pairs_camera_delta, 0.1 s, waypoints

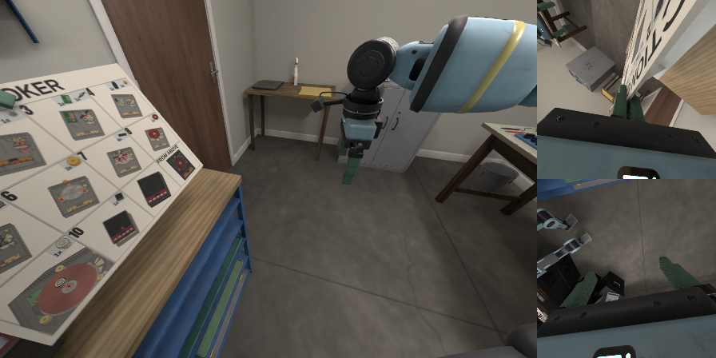R 188 -38 439, 4 77 64, 23 -63 74, 110. L -383 -112 255, 51 19 84, -85 25 46, 3. Base. Camera 1303, 0 -76 -65

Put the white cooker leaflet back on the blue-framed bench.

R: position x=-1 y=+1 z=+0 rotation rx=+0.2 ry=+0.0 rz=-0.3 | L: position x=-1 y=+1 z=-1 rotation rx=-0.5 ry=+0.0 rz=+0.4 grip=-3 | base forward=+1 left=-2 turn_left=-2.9
